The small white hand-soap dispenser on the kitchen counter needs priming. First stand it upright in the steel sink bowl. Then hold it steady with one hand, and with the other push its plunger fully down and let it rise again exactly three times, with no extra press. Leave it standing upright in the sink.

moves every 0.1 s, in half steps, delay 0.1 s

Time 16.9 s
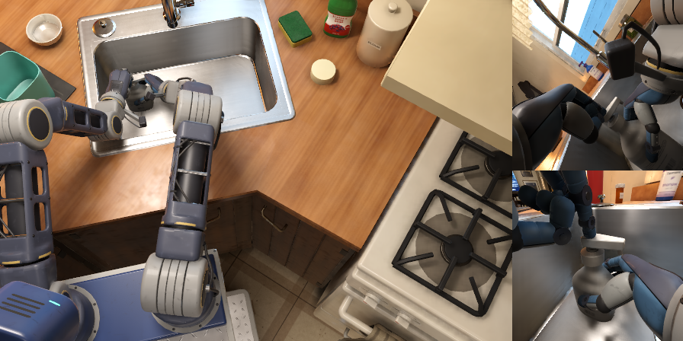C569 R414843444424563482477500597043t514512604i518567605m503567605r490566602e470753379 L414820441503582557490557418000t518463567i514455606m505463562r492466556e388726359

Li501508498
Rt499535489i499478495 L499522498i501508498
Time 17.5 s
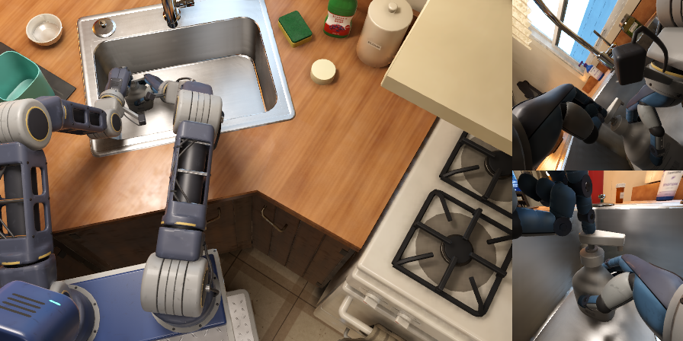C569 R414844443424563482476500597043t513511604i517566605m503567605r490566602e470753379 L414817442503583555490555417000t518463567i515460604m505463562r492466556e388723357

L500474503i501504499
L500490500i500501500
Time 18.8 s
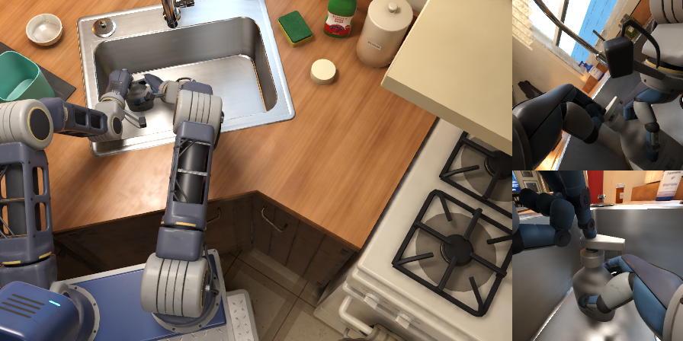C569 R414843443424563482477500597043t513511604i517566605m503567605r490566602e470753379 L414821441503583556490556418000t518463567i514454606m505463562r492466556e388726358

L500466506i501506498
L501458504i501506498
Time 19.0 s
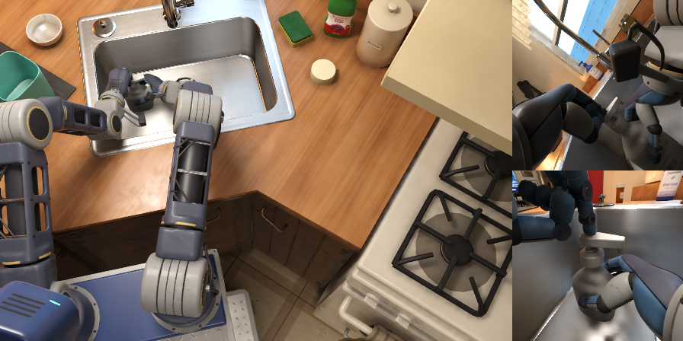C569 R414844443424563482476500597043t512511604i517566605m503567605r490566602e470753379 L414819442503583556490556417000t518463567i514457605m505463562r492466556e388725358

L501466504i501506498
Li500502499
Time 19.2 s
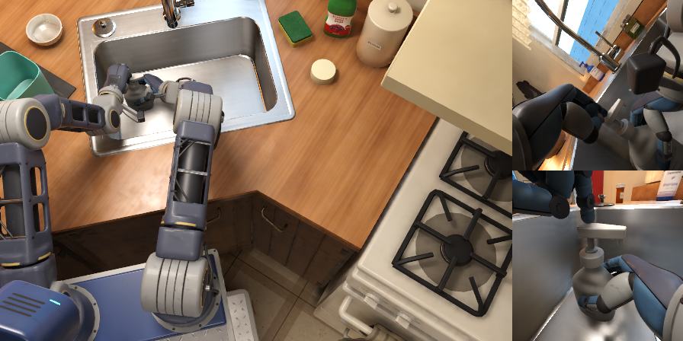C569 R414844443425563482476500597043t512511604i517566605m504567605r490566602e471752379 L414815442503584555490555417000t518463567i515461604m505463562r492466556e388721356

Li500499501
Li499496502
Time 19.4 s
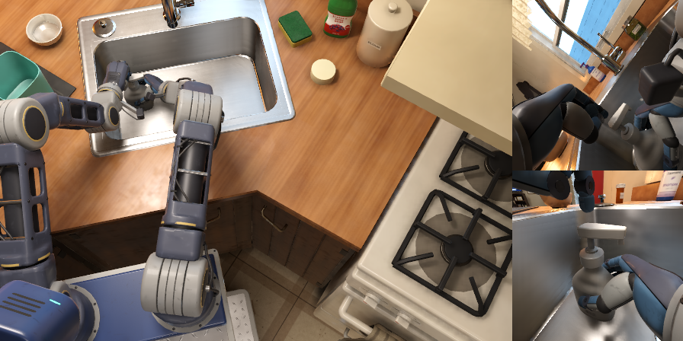C569 R414844443425563482476500597043t512511604i517566605m504567605r490566602e471752379 L414813443503584555490555417000t518463567i515464603m505463562r492466556e388720356

R499500498t500528493i500484497m500490498r500495499 L500494494
Rt500510499i500495499m500497499r500498500 L500470482
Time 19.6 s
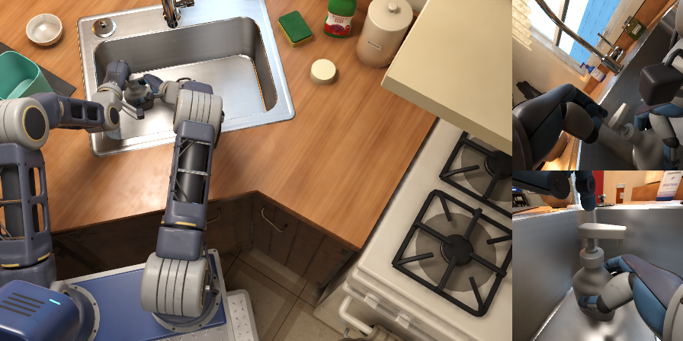C569 R414844443425563482476500597043t512511604i517566605m503567605r490566602e471752379 L414813442503584555490555417000t518463567i515460605m505463562r492466556e388719356

Rt500499500i500501500m500501500r500501500 L498444467
Rt500497500i500504500m500503500r500504500 L495428454e489432460
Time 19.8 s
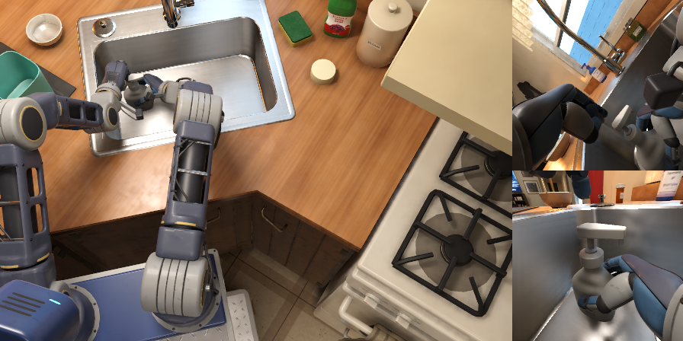C569 R414844443425563482476500597045t513510604i518567605m503567605r490567602e470752379 L414807439503584555490555417000t518463567i515461604m505463562r492466556e388714353

Rt500496499i500505500m500505500r500506500 L494424444
Rt500484499i500517500m500516500r500516500 L492426436
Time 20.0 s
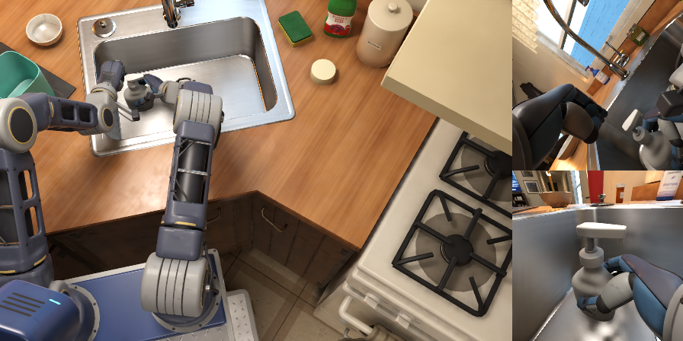C569 R414844443425563482476500597049t513508604i518570605m503570605r490570602e470753379 L413799433503584555490555417000t518463567i515461604m505463562r492466556e387705347

R502496499t500482500i500518500m500519500r500517500 L492434430
R518484503t500487500i500512500m500513500 L492448427
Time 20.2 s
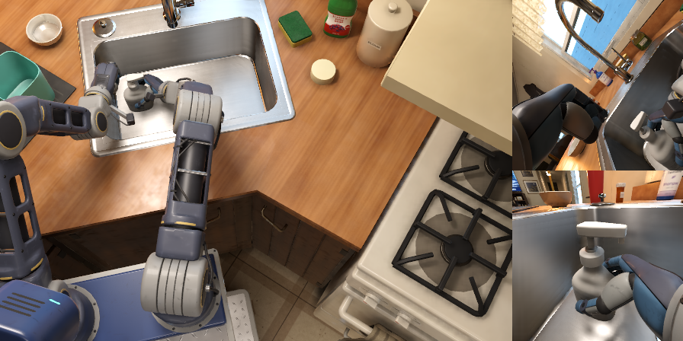C569 R414844443425563482476500597066t512500604i518579606m503578606r490578603e470753379 L413793428503584555490555417000t518463567i515461604m505463562r492466556e387701344

R536470505t500496500 L495462427
R555452508 L494476439
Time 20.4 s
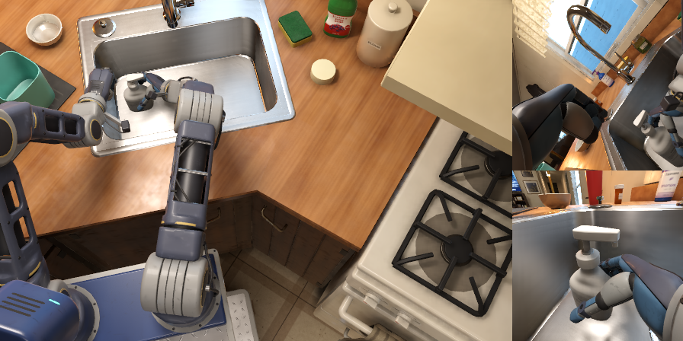C569 R416842444425563482476500597081t512491604i518587605m503587606r489586602e471752379 L412788420503584555490555417000t518463567i515461604m505463562r492466556e387694338

R565436507 L495486454
R561420500t500501500 L499492474
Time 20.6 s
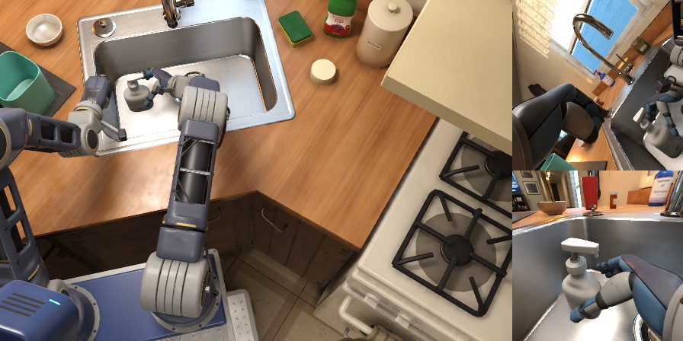C569 R424834445425563482476500597081t513492604i518585606m503587606r489587602e475745377 L411786413503584555490555417000t518463567i515461604m505463562r492466556e387689332

R552410492e531424478
R533402480
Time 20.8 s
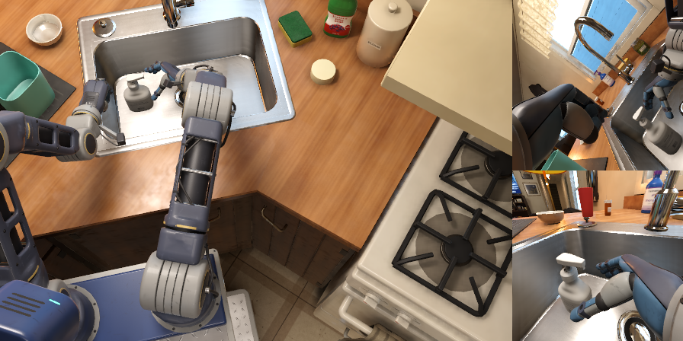C569 R429827445425563482477500597081t513492604i518585606m503587606r489587602e477740376 L411786412503584555490555417000t518463567i515461604m505463562r492466556e387689332

R521398469
R515402463502500499500 L499498498
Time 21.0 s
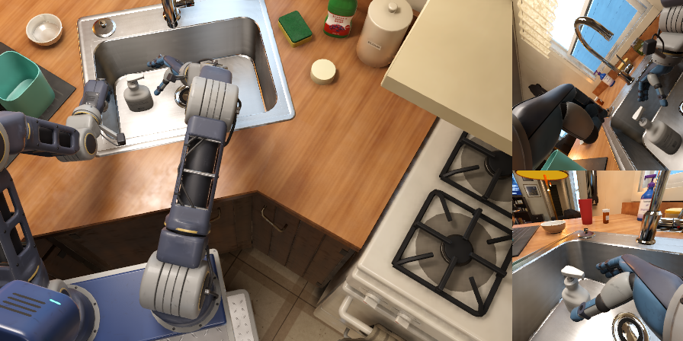C569 R432814441425563482477500597081t513493604i518585606m503587606r489587602e480725371 L411786412503584555490555417000t518463567i515461604m505463562r492466556e387689331

R513412460
R511430464
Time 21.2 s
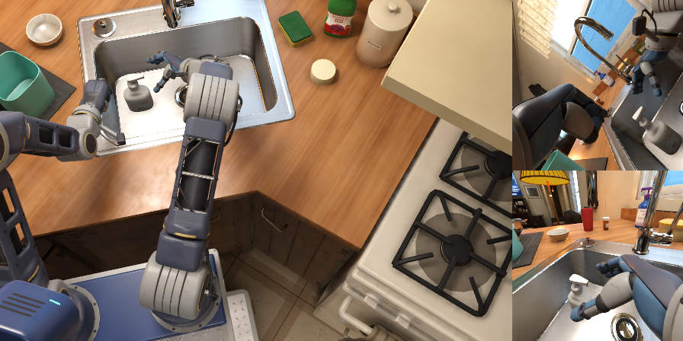C569 R434806438425564483477499597081t513493604i518585606m503587606r489587602e480720369 L411786412503584555490555417000t518463567i515461604m505463562r492466556e387689332

R510450472
R505474485
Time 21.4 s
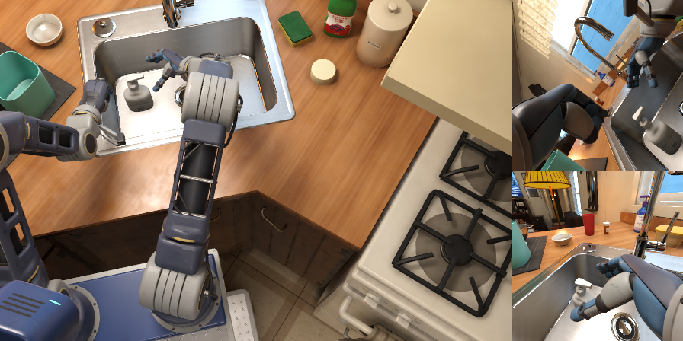C569 R435800435425564483477499597081t513493604i518585606m503587606r489587602e481713365 L411786412503584555490555417000t518463567i515461604m505463562r492466556e387689332

hold
R500498497
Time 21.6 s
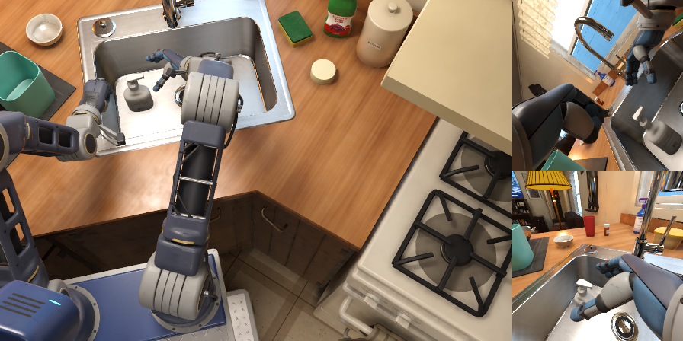C569 R435798434425564483477499597081t513493604i518585606m503587606r489587602e481710363 L411786412503584555490555417000t518463567i515461604m505463562r492466556e387689332

hold
hold
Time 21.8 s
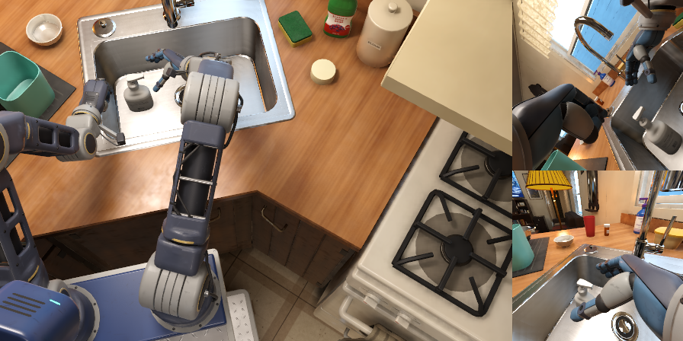C569 R435798433425564483477499597081t513493604i518585606m503587606r489587602e481710363 L411786412503584555490555417000t518463567i515461604m505463562r492466556e387689332

hold
hold
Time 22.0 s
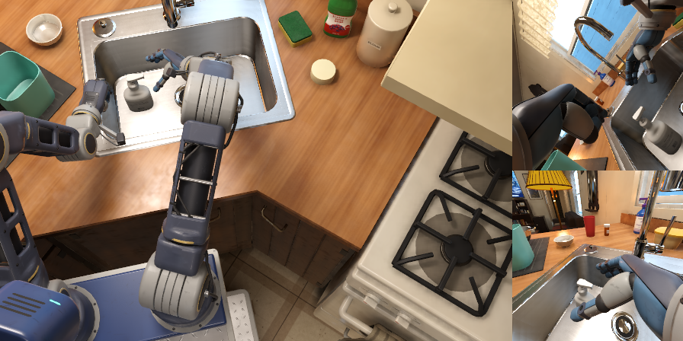C569 R435798433425564482477499597081t513493604i518585606m503587606r489587602e481710363 L411786412503584555490555417000t518463567i515461604m505463562r492466556e387689332

hold
hold
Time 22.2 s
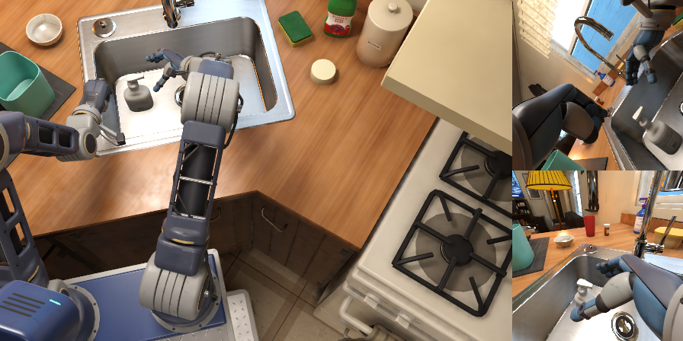C569 R435798433425564482477499597081t513493604i518585606m503587606r489587602e481710363 L411786412503584555490555417000t518463567i515461604m505463562r492466556e387689332

done
